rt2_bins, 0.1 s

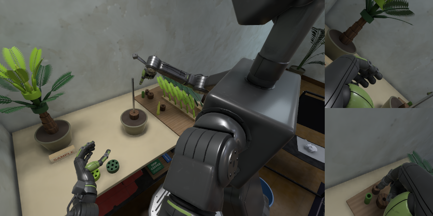R 611 -232 210, 35 16 -92, 40 -92 0, 38, tips 15 10 124, 15 83 126, 6 44 74, -10 40 66, -21 40 60. L 395 254 207, 25 -97 -8, -97 -24 -2, 58, tips 15 -11 124, 21 -83 126, 4 -83 125, -13 -84 122, -28 -85 109. Base. Camera 28 416 745, 40 -64 -66, -80 -60 9

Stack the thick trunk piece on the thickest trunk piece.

0 128 123 118 129 121 109 153 128 128 128 128 128 128 128 128 128 128 128 128 128 128 128 128 128 128 128 128 128 101 128 128 128 128 128 128 128 128 128 128 128 128 128 128 128 128 128 128
